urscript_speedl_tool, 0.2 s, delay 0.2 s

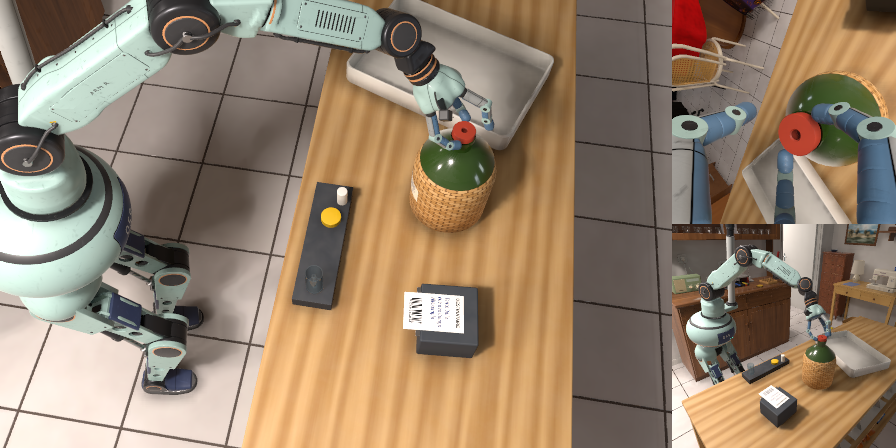R 249 1105 821, 61 77 -20, -72 64 27, 60, tips 0 -39 146, 32 20 146, -32 20 146. Base. Camera 1381, 0 87 49, 100 0 0

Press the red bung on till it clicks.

speedl(in_tool([-0.001, -0.012, -0.033, 0.00, 0.00, 0.00]), a=5)
rq_move(162)
set_thumb([0.000, 0.031, -0.005])
set_index([-0.034, -0.022, -0.005])
set_middle([0.033, -0.029, -0.009])
set_base([0.000, 0.000, 0.00])
